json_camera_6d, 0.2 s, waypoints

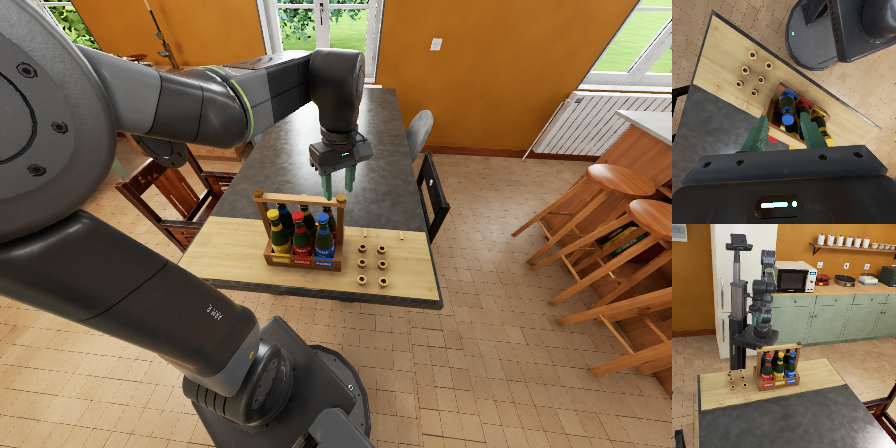R 6 -78 519, 0 66 75, -85 39 -35, 46. Base. Head -49 48. Camera 745, 0 -67 -74
{"arm": {"position": [0.006, -0.078, 0.519], "rotation": [0.526, 0.637, -0.564, -0.851, 0.392, -0.350], "gripper": 0.046}, "base": [0.000, 0.000, 0.000], "head": [-0.853, 0.838]}

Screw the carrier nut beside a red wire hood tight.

{"arm": {"position": [0.004, -0.073, 0.508], "rotation": [0.578, 0.607, -0.546, -0.816, 0.427, -0.389], "gripper": 0.046}, "base": [0.000, 0.000, 0.000], "head": [-0.850, 0.837]}
